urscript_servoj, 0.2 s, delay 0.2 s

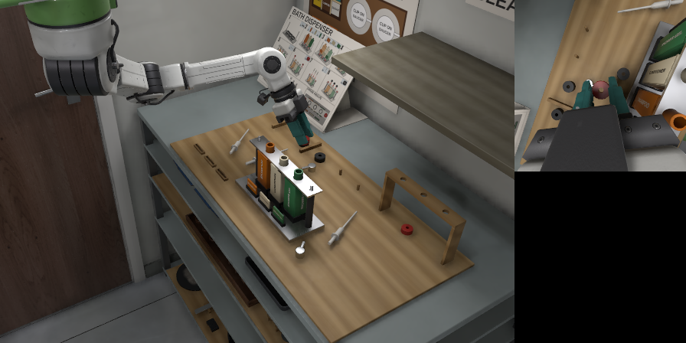R joints -60 56 78 84 -74 -74 42, 878 22 150, 26 -43 -87, -86 -51 -1, 27. Torso joints 569. Base. Camera 154 -934 950, 41 68 -61, 86 -51 0
servoj([-1.0397, 0.9712, 1.3584, 1.4635, -1.2886, -1.2848, 0.7416])
rq_move(181)
set_torso([0.569])
set_base([0.000, 0.000, 0.0000])

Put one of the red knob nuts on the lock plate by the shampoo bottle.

servoj([-1.3125, 0.9717, 1.4109, 1.7624, -1.3272, -1.4041, 0.6998])
rq_move(207)
set_base([0.000, 0.000, -0.0002])
